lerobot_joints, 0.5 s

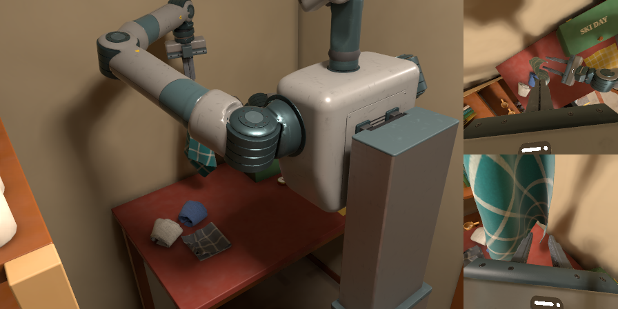R joints 60 33 -79 105 -145 46 38, 702 -6 237, 58 54 -61, 68 -73 0, 42. L joints 106 18 -92 79 -77 91 39, 680 49 483, 6 -5 -100, -38 -92 2, 1. Torso joints 874. Base. Camera -520 660 980, 73 -46 -50, -56 -82 -7
{"right_j1.pos": 60.2, "right_j2.pos": 33.3, "right_j3.pos": -78.6, "right_j4.pos": 105.0, "right_j5.pos": -144.7, "right_j6.pos": 45.5, "right_j7.pos": 38.1, "right_grip.pos": 33, "left_j1.pos": 106.2, "left_j2.pos": 18.1, "left_j3.pos": -92.5, "left_j4.pos": 79.4, "left_j5.pos": -77.2, "left_j6.pos": 91.1, "left_j7.pos": 39.2, "left_grip.pos": 1, "t1.pos": 874.2, "forward.pos": 0.0, "left.pos": 0.0, "turn_left.pos": 0.0}

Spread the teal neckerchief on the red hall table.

{"right_j1.pos": 60.2, "right_j2.pos": 33.4, "right_j3.pos": -78.6, "right_j4.pos": 105.1, "right_j5.pos": -144.8, "right_j6.pos": 45.5, "right_j7.pos": 38.2, "right_grip.pos": 33, "left_j1.pos": 106.2, "left_j2.pos": 18.1, "left_j3.pos": -92.5, "left_j4.pos": 79.4, "left_j5.pos": -77.2, "left_j6.pos": 91.1, "left_j7.pos": 39.3, "left_grip.pos": 0, "t1.pos": 874.2, "forward.pos": 0.0, "left.pos": 0.0, "turn_left.pos": 0.0}
